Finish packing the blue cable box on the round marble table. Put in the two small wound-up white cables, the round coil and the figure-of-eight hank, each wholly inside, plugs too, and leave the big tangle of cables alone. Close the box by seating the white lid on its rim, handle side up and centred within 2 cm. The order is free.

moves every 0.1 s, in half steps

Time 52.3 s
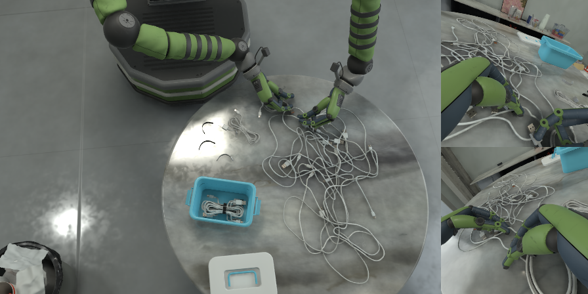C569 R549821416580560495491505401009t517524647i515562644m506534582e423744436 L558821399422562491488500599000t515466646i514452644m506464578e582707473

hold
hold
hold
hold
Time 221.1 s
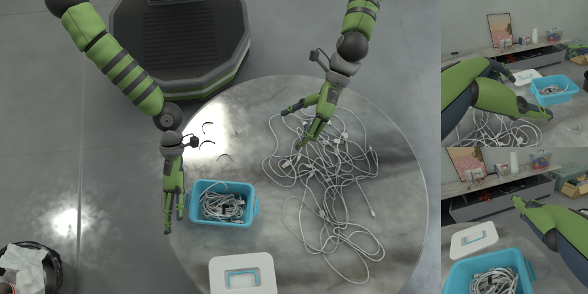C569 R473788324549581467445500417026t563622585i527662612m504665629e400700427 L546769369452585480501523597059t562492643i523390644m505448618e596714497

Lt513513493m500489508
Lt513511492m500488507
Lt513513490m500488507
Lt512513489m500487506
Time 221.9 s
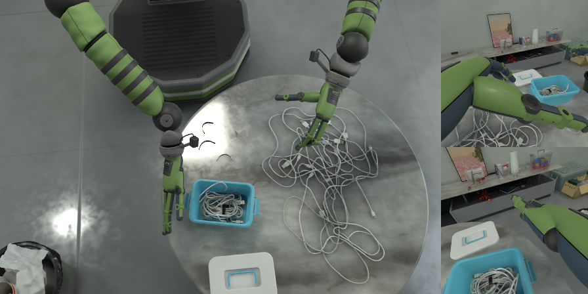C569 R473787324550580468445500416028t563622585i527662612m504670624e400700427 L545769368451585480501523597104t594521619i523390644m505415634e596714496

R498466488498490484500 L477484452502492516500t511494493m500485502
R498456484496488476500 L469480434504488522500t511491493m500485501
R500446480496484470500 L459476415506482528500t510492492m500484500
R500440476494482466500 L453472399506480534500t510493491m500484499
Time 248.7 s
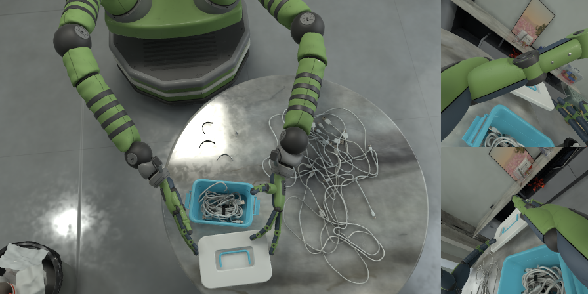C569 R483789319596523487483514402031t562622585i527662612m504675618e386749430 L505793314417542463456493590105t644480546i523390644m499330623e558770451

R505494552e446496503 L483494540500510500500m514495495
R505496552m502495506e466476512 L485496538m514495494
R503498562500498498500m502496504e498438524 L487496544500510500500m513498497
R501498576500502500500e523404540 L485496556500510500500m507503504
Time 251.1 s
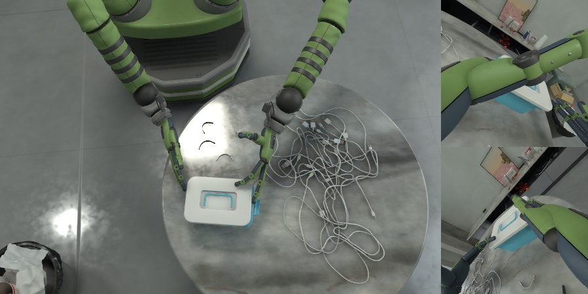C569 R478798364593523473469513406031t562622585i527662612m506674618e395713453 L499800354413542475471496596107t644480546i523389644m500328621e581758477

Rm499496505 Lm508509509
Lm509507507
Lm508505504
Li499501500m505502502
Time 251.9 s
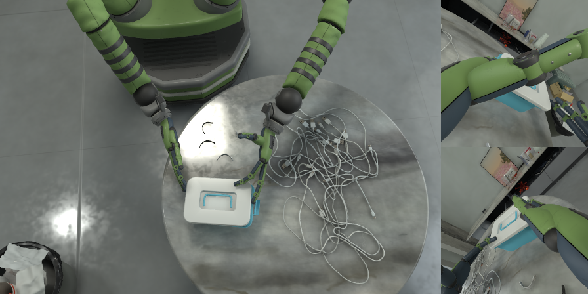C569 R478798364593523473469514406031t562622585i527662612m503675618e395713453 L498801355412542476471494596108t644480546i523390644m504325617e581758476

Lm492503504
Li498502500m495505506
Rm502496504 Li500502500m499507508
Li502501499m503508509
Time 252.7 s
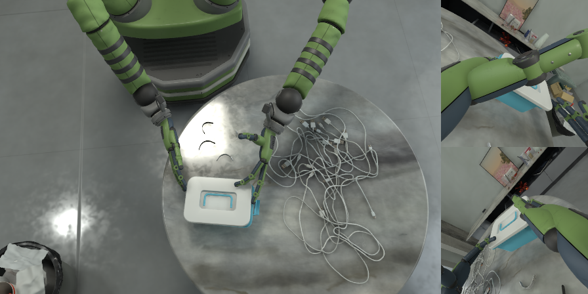C569 R478798364593523472469514406030t562622585i527662612m505673618e395713453 L499801355412542476471494595109t644480546i526388643m507325618e581758476

Rm501493507 Li498500501m500504503
Li497502501m497505505
Rm501493507 Li496504501m495507508
Rm502493507 Li495505501m494506508
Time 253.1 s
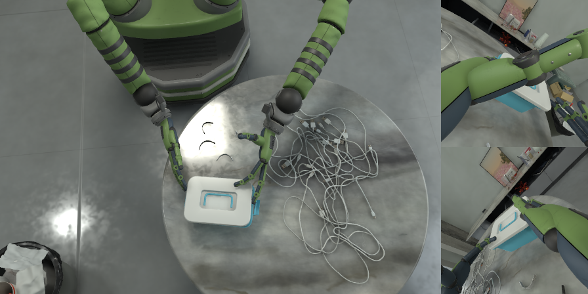C569 R478798364593523472469514406030t562622585i527662612m504672620e395713453 L498801354412542476471494596108t644480546i523389644m504325617e582758476

Rm502494507 Li495505501m495505507
Li496504501m497505507
Li498503501m500507508
Rm502496505 Li501501500m504507507
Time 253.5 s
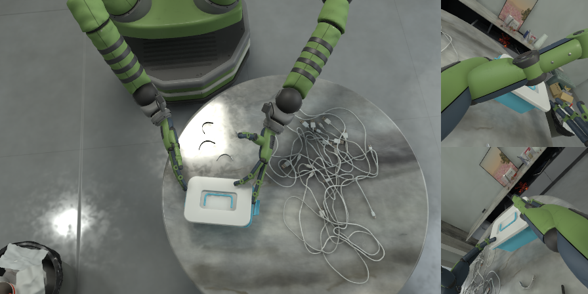C569 R477798364593523472469514406030t562622585i527662612m504672621e395713453 L498801354412542476471495596107t644480546i521392645m501325618e582758476

Li503499500m506500500
Rm502497503 Li504497499m508500499
Rm502497503 Li503495498m507501500
Li501495498m505501500
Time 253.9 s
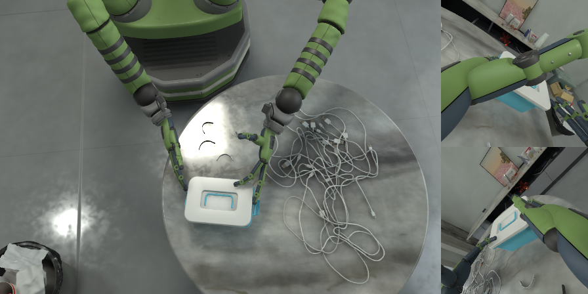C569 R478798364593523473469514406030t562622585i527662612m504672620e395713453 L498801355412542476471493596110t644480546i526388643m508322613e582758476

Rm502498503 Li498496499m501506506
Rm502498502 Li495500500m497510512
Rm502498502 Li493504501m494510512
Li493507502m494508510
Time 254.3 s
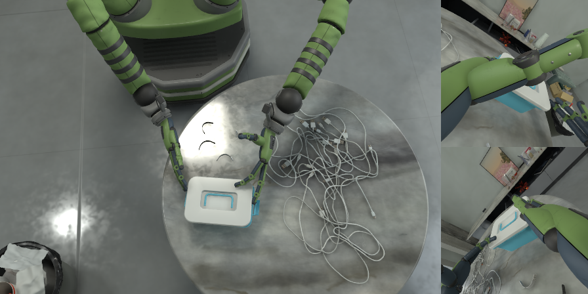C569 R478798364594523473469514406030t562622585i527662612m504673619e395713452 L498801354412541476471494596109t644480546i522388643m503324617e582758476

Rm502498503 Li494509503m496509510
Rm502498503 Li497509503m499509510
Li499508502m502510511
Rm503498502 Li502504500m506510511
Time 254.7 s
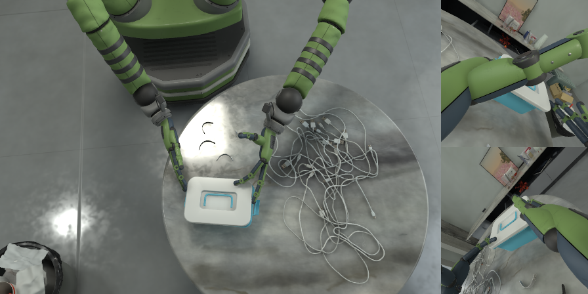C569 R478798364593523473469514406031t562622585i527662612m504675618e395713452 L499800354412542476471495596105t644480546i521395646m502327619e582758476

Rm503497503 Li504499498m508509510
Li505493496m509509508
Li504490496m507505505
Rm502495506 Li501491498m503502501
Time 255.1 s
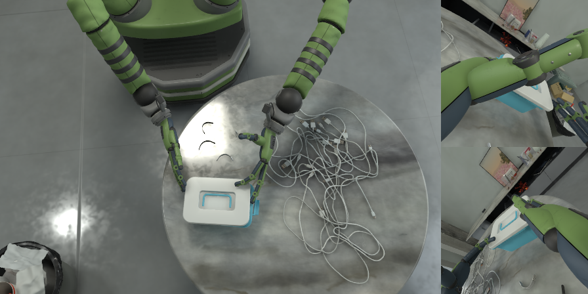C569 R478798364593523472469514406032t562622585i527662612m505676616e395713453 L499801355412542476471493595108t644480546i527388642m509328620e581758476

Rm502494507 Li498498501m498500500
Rm502494507 Li497503502m493500499
Lm491502501
Rm502494506 Li497506502m490504503
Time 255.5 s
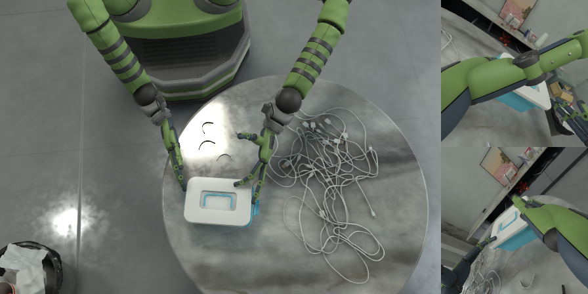C569 R478798364593523473469514406031t562622585i527662612m505674618e395713453 L498801355412542477472494596109t644480546i524389643m503324615e581758476

Li498504501m492506507
Rm501495505 Li499501501m495505507
Li500498500m499505507
Rm500496505 Li501497499m502506507
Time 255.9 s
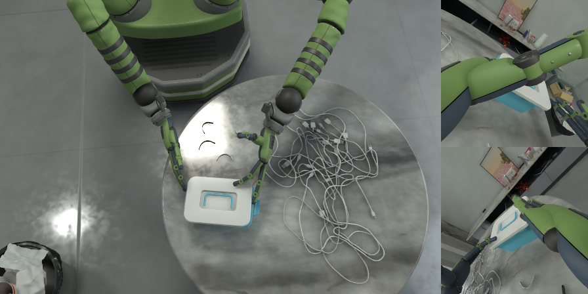C569 R478798364593523473469514406030t562622585i527662612m505673619e395713453 L498801355412542476472495596108t644480546i523390644m501324617e582759476

Li501497499m505508510
R506494502m500496505 L496498502i501497498m506510511
R506486502 L496490502m506511512
R512484500 L498488502i499500499m505504504
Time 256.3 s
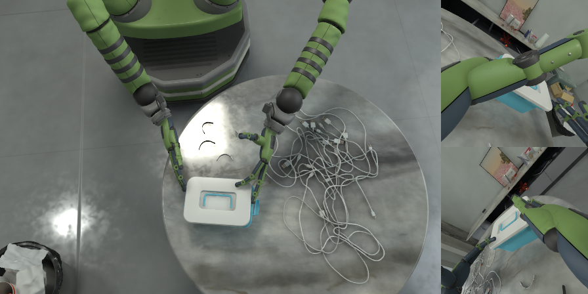C569 R478797364593523472469514406031t562622585i527662612m503675618e395712453 L499801354412542476471494595108t644480546i524387642m506327620e582758477

R518486500m502495505e514500502 L502488500i499502501m502500499
R518496500e520504500 L504496500m500497495
R514506500m503495505 L504506500m498498496
R508508500 Lm497502502
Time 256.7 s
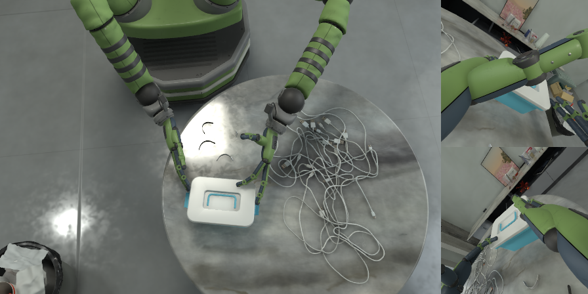C569 R480797364594523473469514406030t562622585i527662612m504672620e398712454 L500800354412542477471493596110t644480546i523389644m504321612e582760477

L498506502m497507509
R502502502 Lm498509511
Rm501498503 Lm502508511
L494500502m505509511
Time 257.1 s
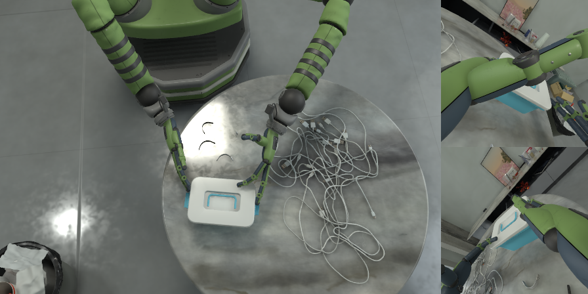C569 R480798364594523473469514406030t562622585i527662612m505674619e399713453 L501801354412542477471493596109t644480546i523389644m502324616e583761477

Rm501497503 Lm507511513
Rm500497503 Lm508509509
Lm509506506
Lm508501500
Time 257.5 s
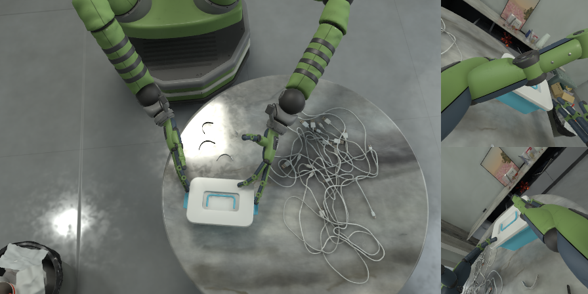C569 R480798364593523473469513406031t562622585i527662612m504675617e399713453 L501801354412542476471493595107t644480546i524390644m506326619e583761477

Rm500495505 Li499500501m506501500
Lm501501500
Rm501495505 Lm495504504
Rm501495505 Li499502500m492507507
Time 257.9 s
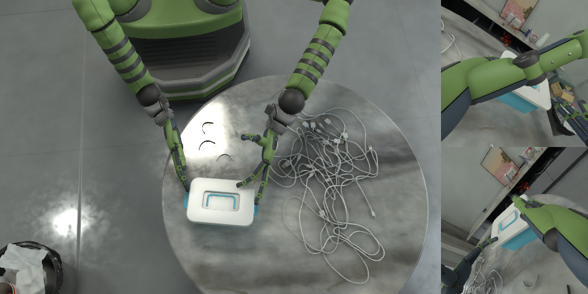C569 R480798364593523473469514406031t562622585i527662612m504674618e399713453 L500801354412542477471493596108t644480546i523389645m505324615e583761477

R502498502m502495506 Li499501499m490509511
Rm502495506 L494496502i500500499m494506508
Rm502494507 Lm499505507
Rm501495506 Lm506506508
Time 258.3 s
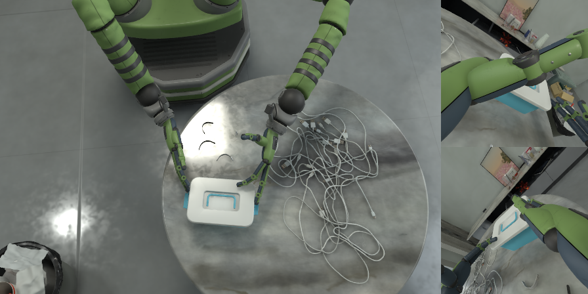C569 R480798364593523472469513406030t562622585i527662612m504673619e399713453 L500801354412542476471494596107t644480546i523390644m498325618e583761477

Lm511507508
Rm501496505 Lm514503503
Lm514498496
Lm511496493
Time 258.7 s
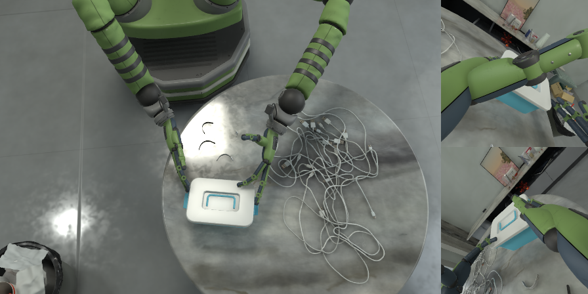C569 R480798364593523472469513406031t562622585i527662612m504674619e399713453 L500801354412542476471493595109t644480546i523390644m511323615e583761477

Rm502496504 Lm504497494
Lm495502501
Li500500501m487509510
Li500500501m486509512
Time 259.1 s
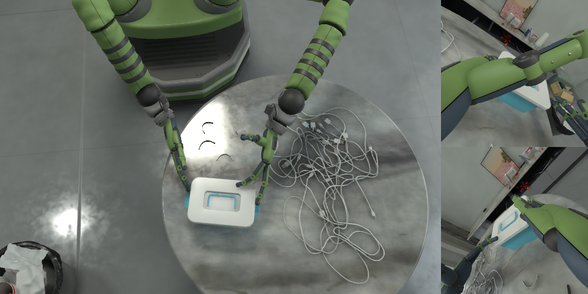C569 R480798364594523473469514406030t562622585i527662612m505673619e399713453 L500801354412542477472493596109t644480546i523389644m503323613e583762477

Rm501497504 Lm486505507
Lm491505507
Rm500496504 Lm500505507
Rm500498502 Li500500499m511509511
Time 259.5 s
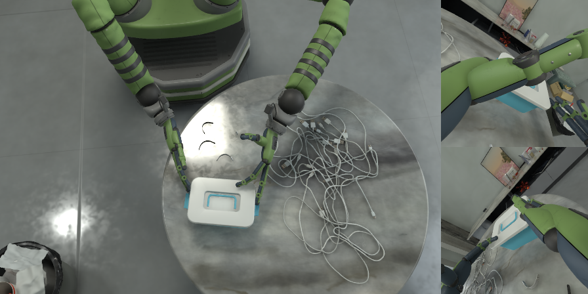C569 R480798364594523473469514406030t562622585i527662612m504673619e399713453 L500801354412542477472494596108t644480546i523390644m495324616e583761477

Rm500498502 Lm514509511
Rm501497503 Lm514506506
Rm501495505 Lm514503502
Lm514500498
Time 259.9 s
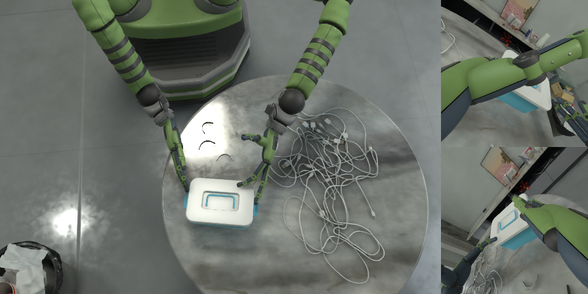C569 R480798364593523473469513406031t562622585i527662612m504675617e399713453 L500801354412542476471493595108t644480546i524390643m509325617e583761477

Lm508502501
Rm501495506 Li498500501m501504504
Rm500495506 Li497501501m493507508
Li496501501m487509511
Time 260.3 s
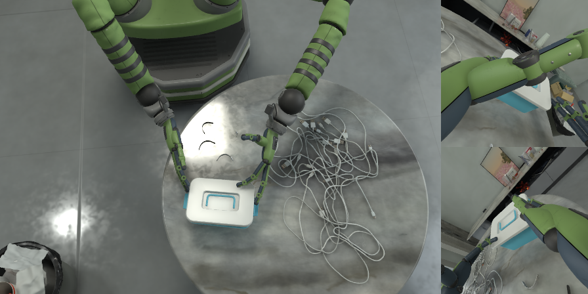C569 R480798364593523472469513406031t562622585i527662612m504674618e399713453 L500801354412541477471493595108t644480546i522390644m505325616e583761477

Rm500494506 Li496501501m486508509
Li499500500m491508509
Rm502495506 Li502500500m500508509
Rm502495506 Li503499499m508508509
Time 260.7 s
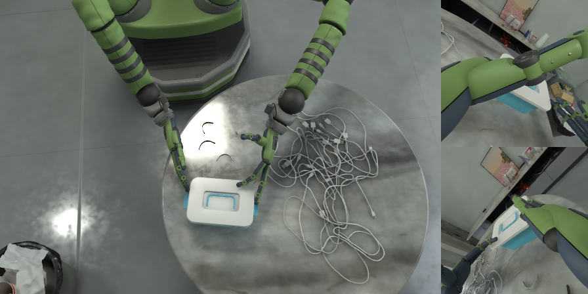C569 R480798364593523472469514406031t562622585i527662612m503674619e399713453 L500801354412542476471494596107t644480546i521390645m496327620e583761477

Lm514505506
Lm514502501
Lm514499497
Lm513498495
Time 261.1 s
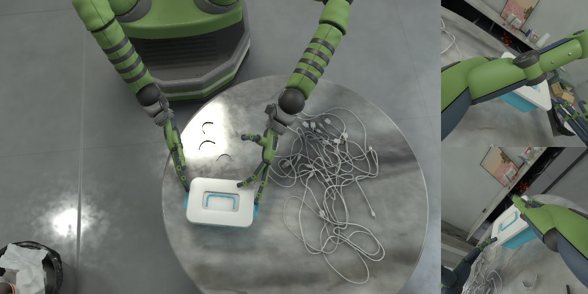C569 R480798364593523472469514406030t562622585i527662612m503674619e399713453 L500801354412542477471492595109t644480546i523389644m508324615e582761477

Rm502495505 Li500501500m509501499
Li500502500m502505506
Rm502498502 Li500501500m492505507
Lm490501503
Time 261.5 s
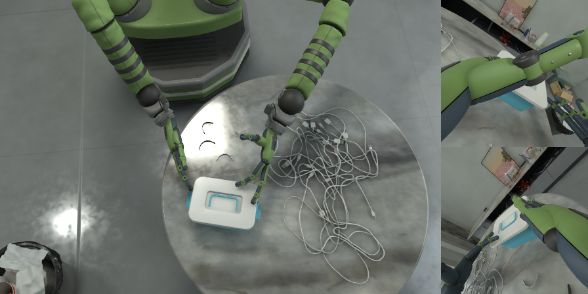C569 R480798364594523474470514406028t562622585i527662612m505670623e399713453 L500801354412542477472493596107t644480546i523390644m512327618e583762477

Rm501500500 Li500499500m486502503
Rm501501499 Lm486503504
Rm500502498 Lm486504505
Rm500502498 Lm486504504
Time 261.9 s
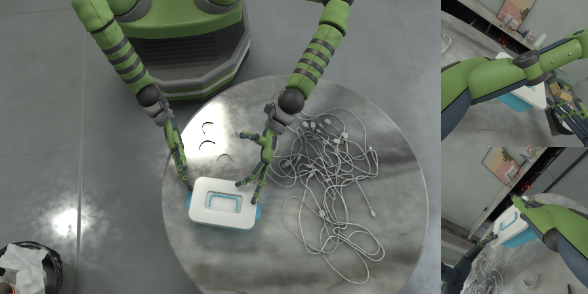C569 R480798364594523474471514405029t562622585i527662612m505671622e398713453 L500800354412542477473495596107t644480546i523390644m505327620e583762477

Rm499502497 Lm486503503
Rm499502498 Lm487502501
R498502500m499502498 L500510502m488501499
R498504500 L502510502508498504500m489495493
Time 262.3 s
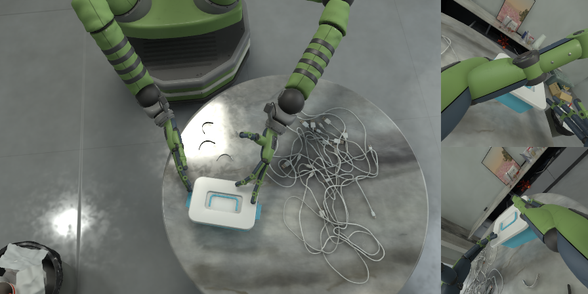C569 R480798364594523474471514405031t562622585i527662612m504674619e398713453 L500800354412542476473497596106t644480546i523390644m503328622e583762477

L502506500512496514500m491495493
R496500502 L504496498516494522500m492495493
R494498502 L508488494518492528500m493495493
R488498502 L514486494518490530500m494495493
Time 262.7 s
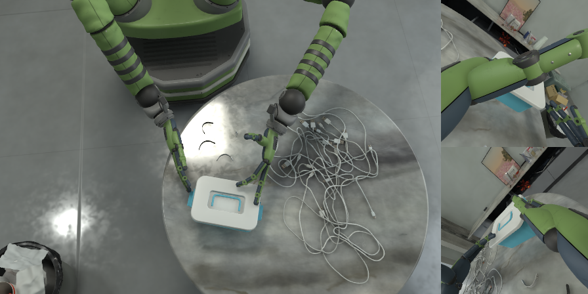C569 R480798364594523474471514405031t562622585i527662612m504674619e398713452 L500798353409534476471490595109t644480546i523390644m503322615e584765477

R482498502 L524488494516492526500m495495493
R472496504 L532488494514494520500m496496493
R460486511 L542480497m497497494
R450474521 L548470507506498504500m498496493
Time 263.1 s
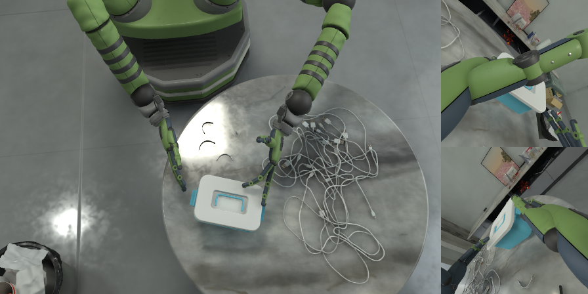C569 R476798365594523474471514405031t562622585i527662612m504674619e396712453 L505796353407527475469481593110t644480546i523390644m501320611e585770478

R449458549502500500500 L553460537502502492500m499495493e525480544
R453448577504500500500 L551448567500506482500m503499499e531450566
R459444595504500502500 L549444595498508474500m503503505e535436584
R465448595504500502500 L546444607496510472500m502507510e535434596
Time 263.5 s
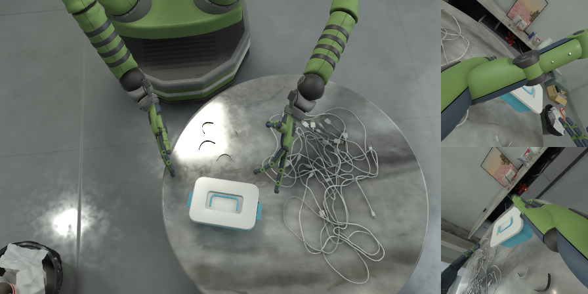C569 R468790376594523474470515406031t562622585i527662612m504674619e389704461 L513789363409535477470484594111t644480546i523390644m503320611e590764487

R473458580 L541450603496510472500m501505507e529440594
R481468560504498500500 L535456592498510474500m501504505
R489482536 L527466574498510480500m500503503
L519474554500508484500m500503503
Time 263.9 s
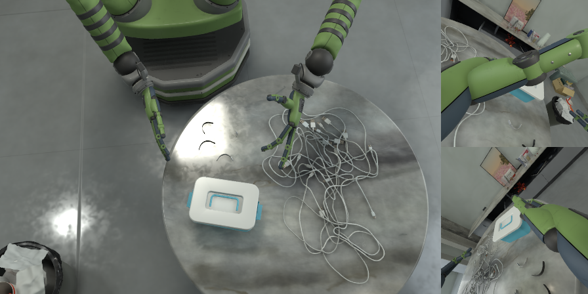C569 R465786385594524475470517406031t562622585i527662612m504674619e384697470 L519783377414547480473490596108t644480546i523390644m504326618e594755501

R498494508500500500500 L512484532
hold
R498498502
hold
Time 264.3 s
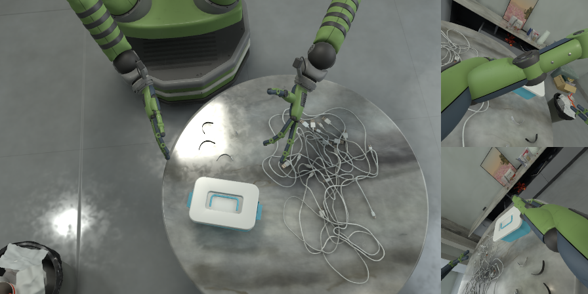C569 R465785385594524475470517406031t562622585i527662612m504674619e384697471 L521782380415549482474491596107t644480546i523390644m504326619e595754505

L498496502
hold
hold
hold
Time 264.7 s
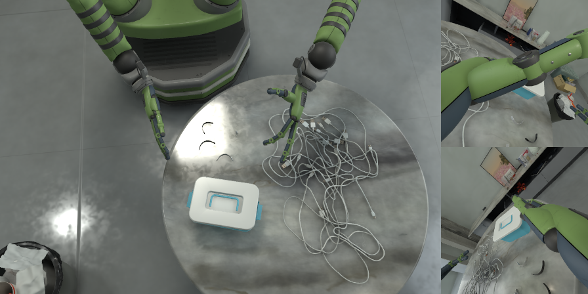C569 R465785385594524475470517406031t562622585i527662612m504674619e384697471 L521782380415549482474491596107t644480546i523390644m504326619e595754505

L498498500
R498498500
hold
L498498500
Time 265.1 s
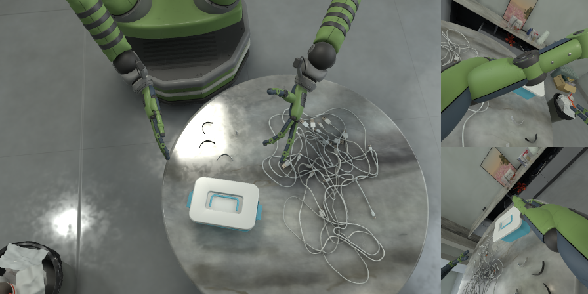C569 R465785385594524475470517406031t562622585i527662612m504674619e384697471 L521782380415549482474491596107t644480546i523390644m504326619e595754505

hold
hold
hold
hold
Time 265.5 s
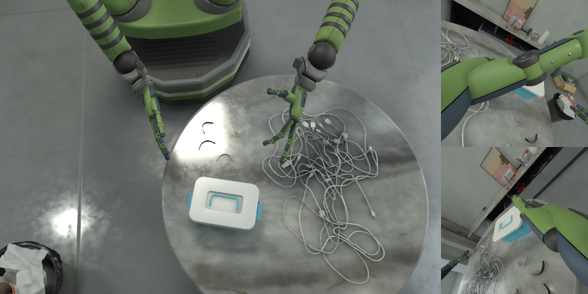C569 R465785385594524475470517406031t562622585i527662612m504674619e384697471 L520782380415549482474491596107t644480546i523390644m504326619e595754505

hold
hold
hold
hold
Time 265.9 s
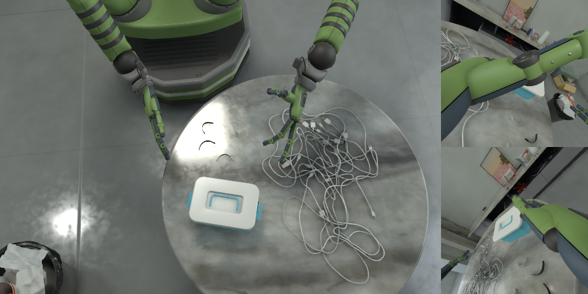C569 R465785385594524475470517406031t562622585i527662612m504674619e384697471 L520782380415549482474491596107t644480546i523390644m504326619e595754504

hold
hold
hold
hold
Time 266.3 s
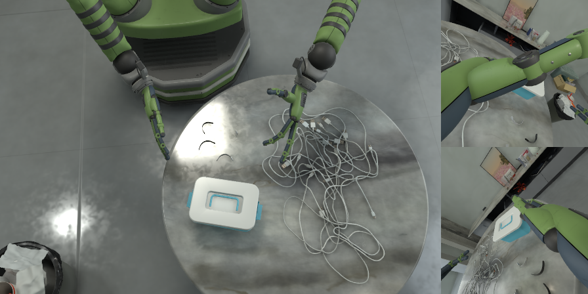C569 R465785385594524475470517406031t562622585i527662612m504674619e384697471 L520782380415549482474491596107t644480546i523390644m504326619e595754505

hold
hold
hold
hold
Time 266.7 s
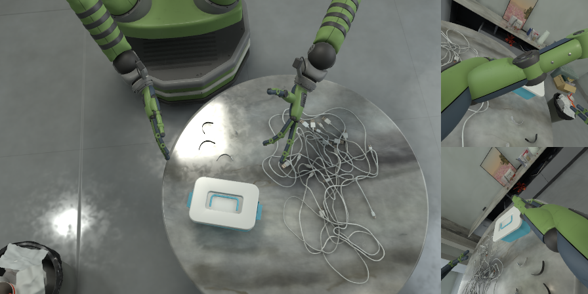C569 R465785385594524475470517406031t562622585i527662612m504674619e384697471 L520782380415549482474491596107t644480546i523390644m504326619e595754505

hold
hold
hold
hold
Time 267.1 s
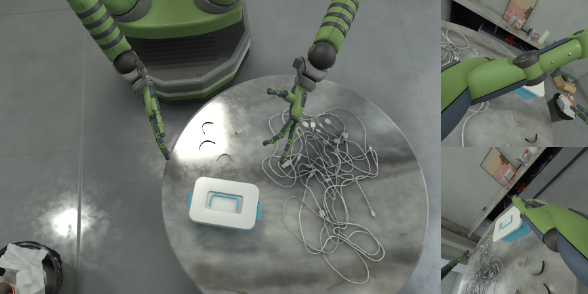C569 R465785385594524475470517406031t562622585i527662612m504674619e384697471 L520782380415549482474491596107t644480546i523390644m504326619e595754505

hold
hold
hold
hold
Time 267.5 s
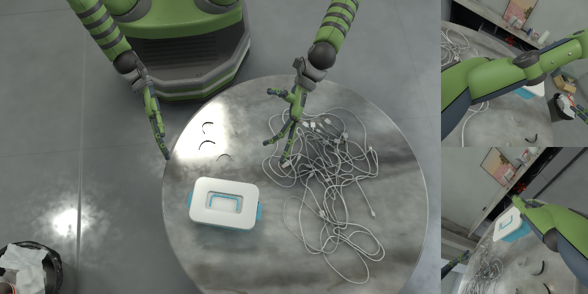C569 R465785385594524475470517406031t562622585i527662612m504674619e384697471 L520782380415549482474491596107t644480546i523390644m504326619e595754505

hold
hold
hold
hold
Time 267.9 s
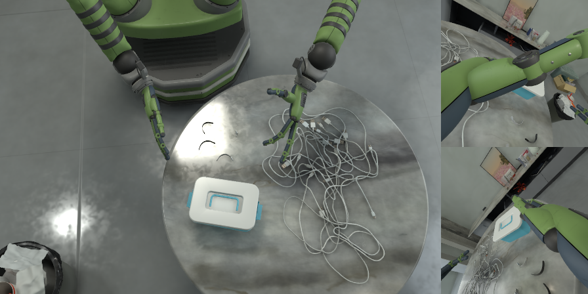C569 R465785385594524475470517406031t562622585i527662612m504674619e384697471 L520782380415549482474491596107t644480546i523390644m504326619e595754505

hold
hold
hold
hold
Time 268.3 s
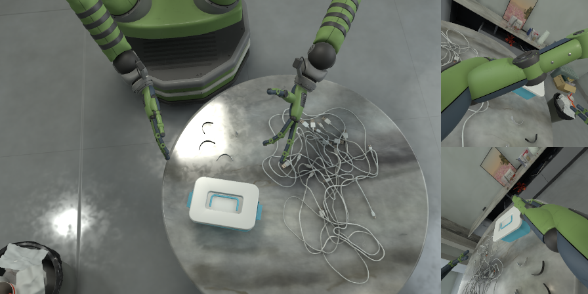C569 R465785385594524475470517406031t562622585i527662612m504674619e384697471 L520782380415549482474491596107t644480546i523390644m504326619e595754505

hold
hold
hold
hold
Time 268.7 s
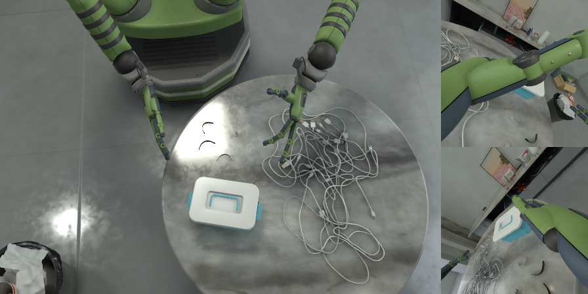C569 R465785385594524475470517406031t562622585i527662612m504674619e384697471 L520782380415549482474491596107t644480546i523390644m504326619e595754505

hold
hold
hold
hold
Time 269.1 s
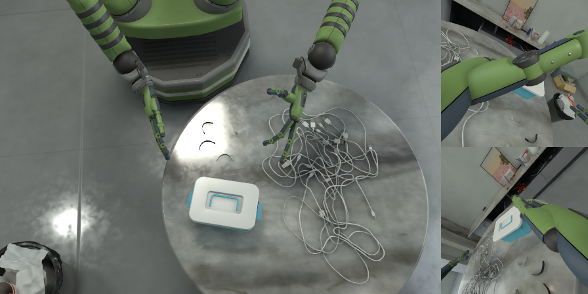C569 R465785385594524475470517406031t562622585i527662612m504674619e384697471 L520782380415549482474491596107t644480546i523390644m504326619e595754505

hold
hold
hold
hold
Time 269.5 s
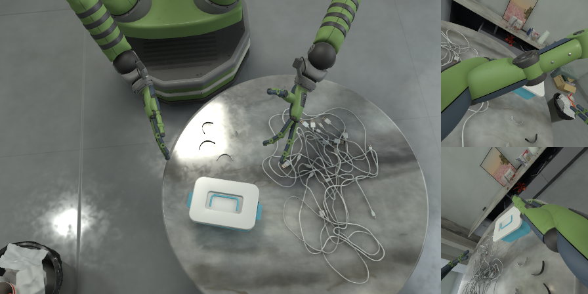C569 R465785385594524475470517406031t562622585i527662612m504674619e384697471 L520782380415549482474491596107t644480546i523390644m504326619e595754505

hold
hold
hold
hold
